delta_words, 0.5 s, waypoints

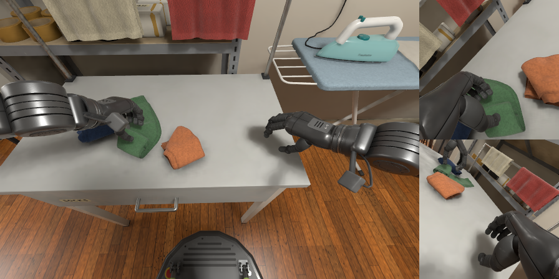R 183 375 257, -27 92 28, -66 -39 65, 40, tips 15 19 125, 21 74 125, 4 75 125, -13 75 122, -27 77 109. L -213 366 291, 1 100 7, -22 7 -97, 40, tips 15 -19 124, 21 -74 125, 4 -75 125, -13 -75 121, -27 -77 109. Base. Head 0 46. Camera 1254, 0 82 57, 100 0 0

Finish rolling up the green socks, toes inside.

R away 1t500500499i500500500m500500500r500501500l500500500 L left 5 down 2 near 17 cw 3t500500500i500499500m500500500r500500500l500499500 B500500500
